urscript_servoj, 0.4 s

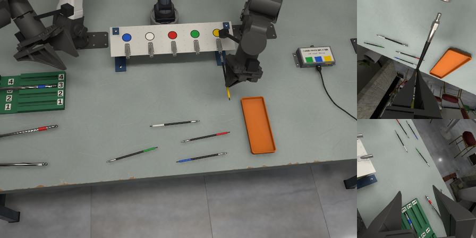R joints -36 -33 127 70 51 70, 271 -281 193, 55 38 -75, 84 -28 47, 75. L joints 24 -13 118 41 90 28, 340 153 130, 50 -22 -84, 0 97 -26, 4. Camera 807 -84 940, -41 9 -91, 11 99 5
servoj([-0.6258, -0.5818, 2.2123, 1.2229, 0.8948, 1.2293]) # right
rq_move(0) # right
servoj([0.4173, -0.2199, 2.0591, 0.7242, 1.5674, 0.4854]) # left
rq_move(240) # left

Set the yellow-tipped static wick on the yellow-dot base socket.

servoj([0.4316, -0.2465, 2.0814, 0.7268, 1.5806, 0.5015]) # left
rq_move(255) # left
